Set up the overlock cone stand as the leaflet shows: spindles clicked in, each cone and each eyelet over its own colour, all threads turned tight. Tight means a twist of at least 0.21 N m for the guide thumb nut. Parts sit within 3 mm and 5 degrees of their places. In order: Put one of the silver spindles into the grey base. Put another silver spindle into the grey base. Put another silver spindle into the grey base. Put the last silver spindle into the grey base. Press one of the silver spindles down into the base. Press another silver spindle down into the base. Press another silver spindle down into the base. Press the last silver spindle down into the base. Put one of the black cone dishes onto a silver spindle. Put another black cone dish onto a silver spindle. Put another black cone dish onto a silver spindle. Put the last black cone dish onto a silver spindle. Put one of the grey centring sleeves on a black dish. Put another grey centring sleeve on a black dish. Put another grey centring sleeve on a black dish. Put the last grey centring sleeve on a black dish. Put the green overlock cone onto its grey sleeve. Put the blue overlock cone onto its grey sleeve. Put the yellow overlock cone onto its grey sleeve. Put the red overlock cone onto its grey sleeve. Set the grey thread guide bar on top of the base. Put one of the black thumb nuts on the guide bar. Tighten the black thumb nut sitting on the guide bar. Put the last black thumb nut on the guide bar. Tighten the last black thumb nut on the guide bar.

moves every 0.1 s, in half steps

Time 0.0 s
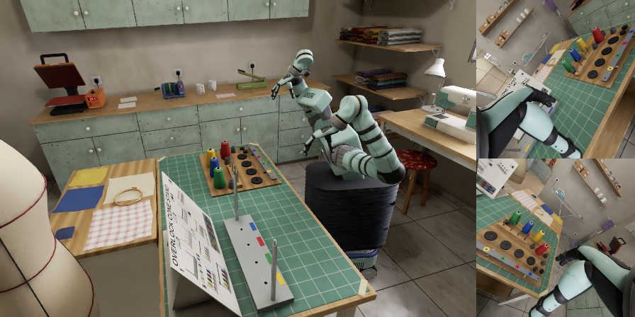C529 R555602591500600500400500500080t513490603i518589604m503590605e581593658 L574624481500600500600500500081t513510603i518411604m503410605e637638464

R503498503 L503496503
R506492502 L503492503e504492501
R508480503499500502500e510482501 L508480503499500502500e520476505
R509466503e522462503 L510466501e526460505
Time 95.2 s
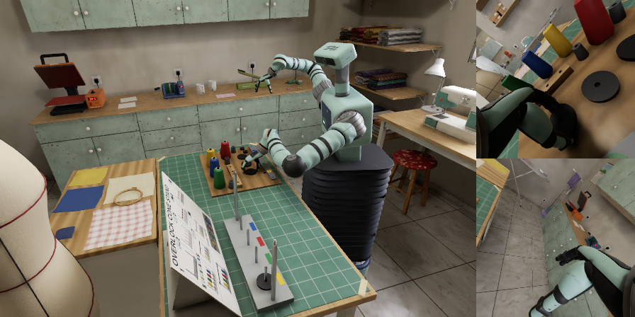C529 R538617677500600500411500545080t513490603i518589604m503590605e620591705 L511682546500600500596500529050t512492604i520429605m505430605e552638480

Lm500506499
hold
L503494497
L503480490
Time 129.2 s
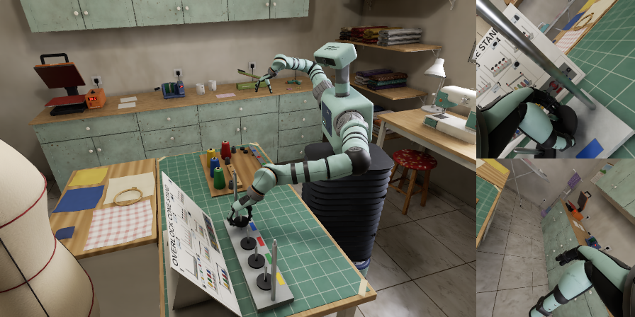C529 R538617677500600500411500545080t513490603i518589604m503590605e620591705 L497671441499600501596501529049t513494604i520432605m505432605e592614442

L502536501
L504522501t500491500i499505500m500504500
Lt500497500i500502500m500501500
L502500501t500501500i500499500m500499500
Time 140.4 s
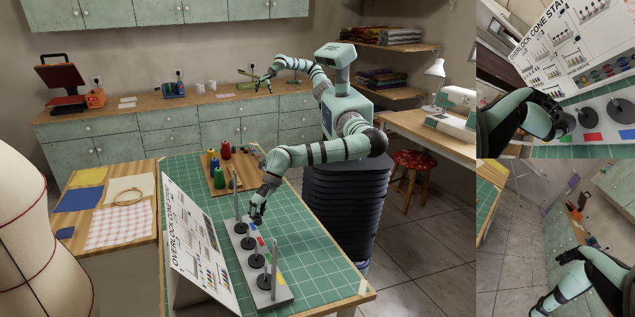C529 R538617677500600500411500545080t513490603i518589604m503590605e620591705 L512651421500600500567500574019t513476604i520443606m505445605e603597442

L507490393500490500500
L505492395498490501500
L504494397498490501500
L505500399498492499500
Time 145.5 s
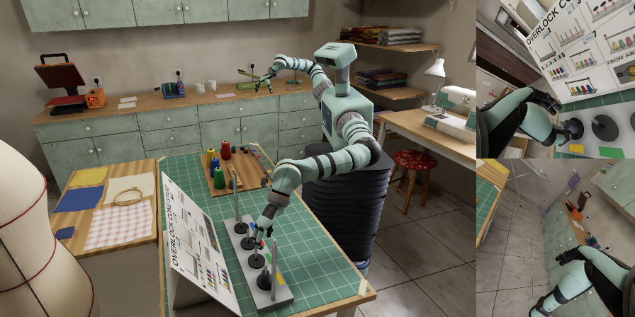C529 R538617676500600501411500545080t513490603i518589604m503590605e620591705 L514648398499600499562501578037t513486605i520436605m505435606e599604442

L498460604502510501500
L499474608502510501500
L499484608502510499500
L496490610502510499500
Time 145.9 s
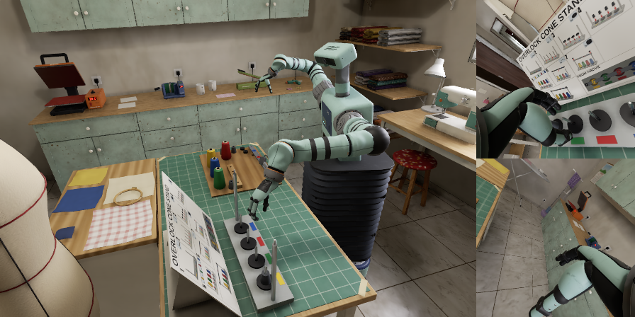C529 R538617677500600501411500545080t513490603i518589604m503590605e620591705 L513643422500600499568501574038t513486605i520436605m505435606e603595443

L496496610502510501500
L496496610502512501500
L494496611502512501500
L492498610502512501500e469530499
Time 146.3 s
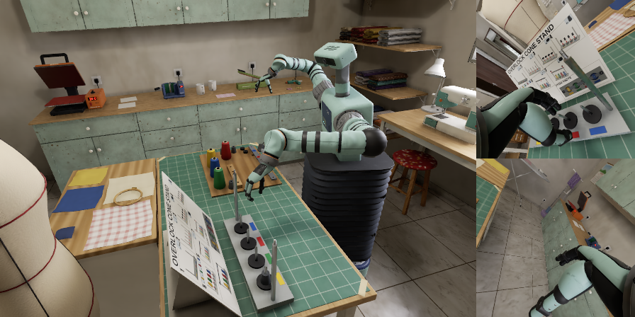C529 R538617677500600501411500545080t513490603i518589604m503590605e620591705 L511643446499600499574501568038t513486605i520436605m505435606e602597443

L492496610502512501500
L492496610501512498500
L492498608501512498500
L490498608502512501500
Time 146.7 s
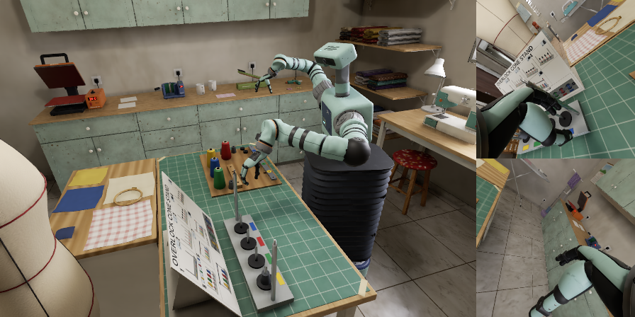C529 R538617677500600501411500545080t513490603i518589604m503590605e620591705 L508643467500600499579500562038t513486605i520436605m505435606e591605443

L490496608502512501500
L490496608502512501500
L490496608500512500500
L490496608500512500500
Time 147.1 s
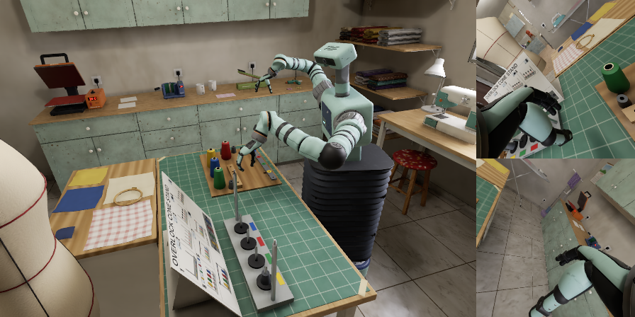C529 R538617677500600501411500545080t513490603i518589604m503590605e620591705 L505643491500600499584501554038t513486605i520436605m505435606e576612450

L489496607502512501500
L490498608502514501500
L489498605500512500500
L489496605500512500500
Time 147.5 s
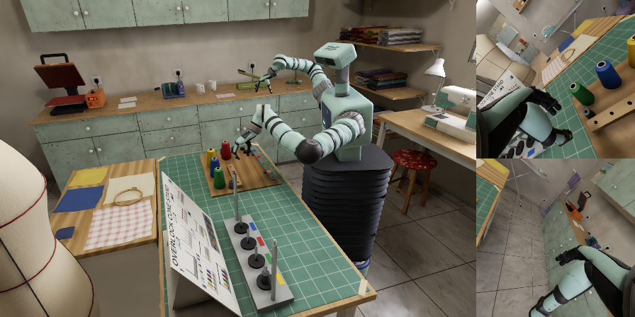C529 R538617677500600501411500545080t513490603i518589604m503590605e620591705 L501643518500600499589501545038t513486605i520436605m505435606e560614462

L489496605502512501500e442510574
L489496605502512501500e447512578
L489498605502512501500e452508584
L489500605502512501500e458508585
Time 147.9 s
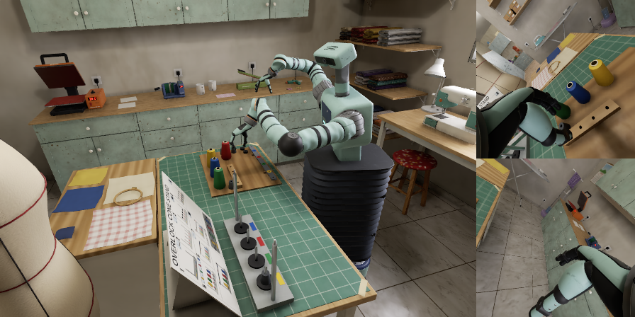C529 R538617677500600501411500545080t513490603i518589604m503590605e620591705 L498643539500600499593500538038t513486605i520436605m505435606e547615480

L489500605502512501500e463508589
L490502603502512501500e470510591
L490504603502510501500e478514594
L490508603501510502500
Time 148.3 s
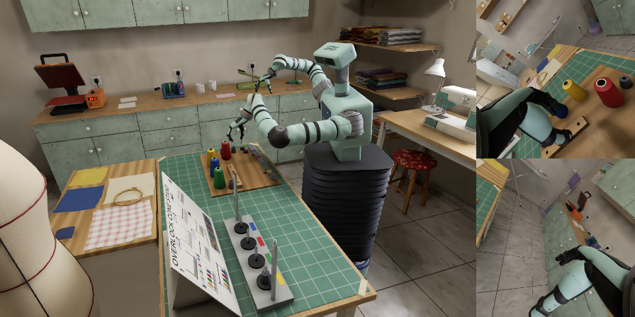C529 R538617677500600500411500545080t513490603i518589604m503590605e620591705 L494644566500600500596500529038t513486605i520436605m505435606e540616500

L488514603501510502500
L488520601502510501500
L489524599502510501500
L488534595501510502500
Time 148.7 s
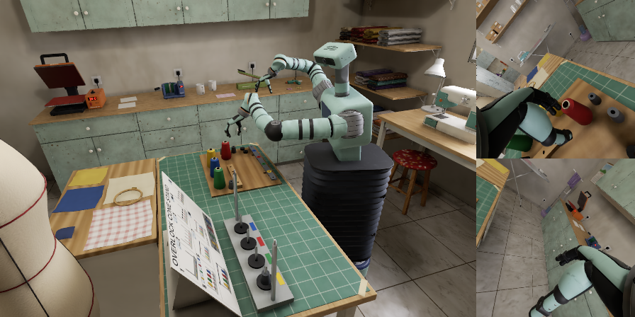C529 R538617677500600500411500545080t513490603i518589604m503590605e620591705 L490650589501600499598500522038t513486605i520436605m505435606e538618522

L488546588501510502500
L490560574502508501500
L493570557504506501500
L497562532503504503500
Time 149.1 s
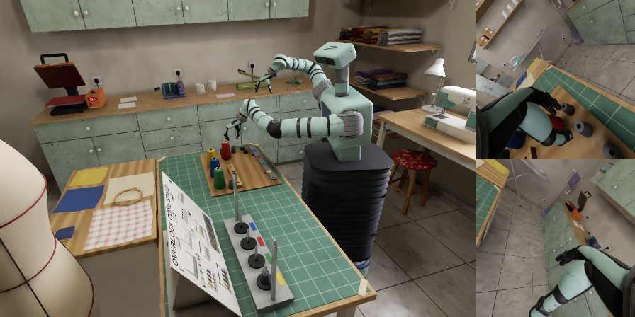C529 R538617677500600500411500545080t513490603i518589604m503590605e620591705 L488662604501600499599499517038t513486605i520436605m505435606e543623539

L498548512
L500524500
hold
hold
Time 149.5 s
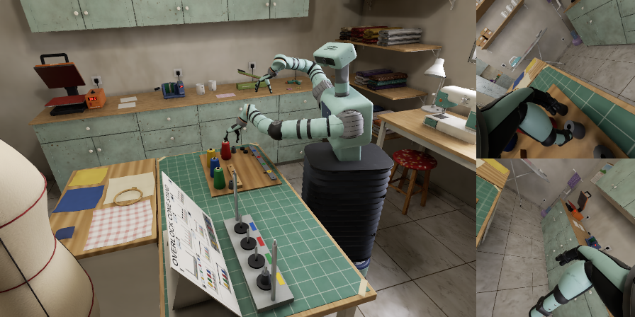C529 R538617677500600500411500545080t513490603i518589604m503590605e620591705 L487668606499600500599501516038t513486605i520436605m505435606e544626541

hold
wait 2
L501498496
L502498492
hold
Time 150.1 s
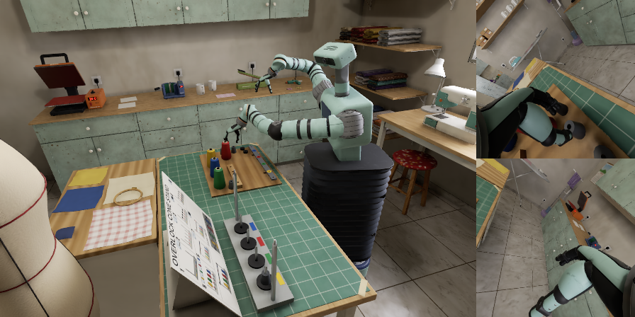C529 R538617677500600500411500545080t513490603i518589604m503590605e620591705 L487669605499600500599501516038t513486605i520436605m505435606e544626541

hold
hold
L506510495
L507524492
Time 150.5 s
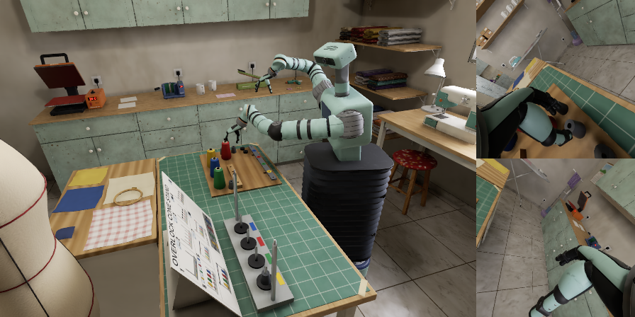C529 R538617677500600500411500545080t513490603i518589604m503590605e620591705 L488670605499600500599501516038t513486605i520436605m505435606e544627540

L507530492
L506532495499500498500
L503526497
L503516497
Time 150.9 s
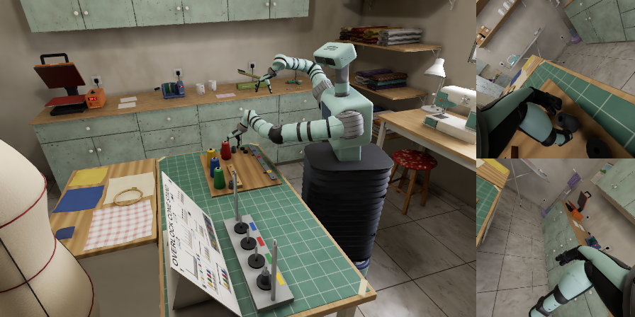C529 R538617677500600500411500545080t513490603i518589604m503590605e620591705 L488677604500600499599500516038t513486605i520436605m505435606e544631540

hold
L502498499
Lt500497500i500503500m500503500
Lt500491500i500509500m500509500
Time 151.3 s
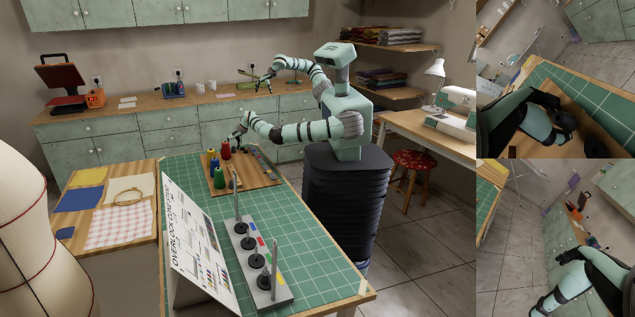C529 R538617677500600500411500545080t513490603i518589604m503590605e620591705 L488678604501600499599500516035t513485605i520437605m505437606e545631540

Lt500498500i500502500m500502500
Lt500494499i499503499m500503499
Lt500497500i500505500m500505500
Lt500496500i500505500m500505500
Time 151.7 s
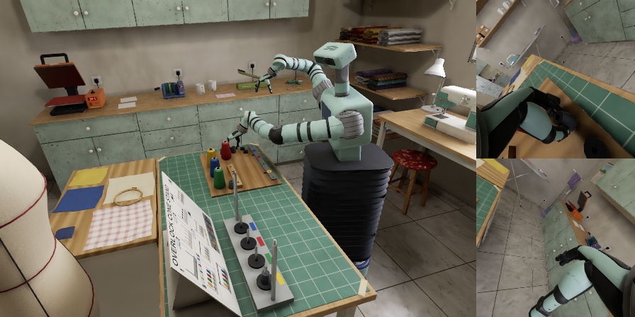C529 R538617677500600500411500545080t513490603i518589604m503590605e620591705 L488678604501600499599500516023t513479604i520443605m505443605e545631540

L503498497t500497500i500504500m500505500
Lt500498499i499500499m500500499
Lt501494499i499502499m500501499
Lt501490498i499504499m500503499
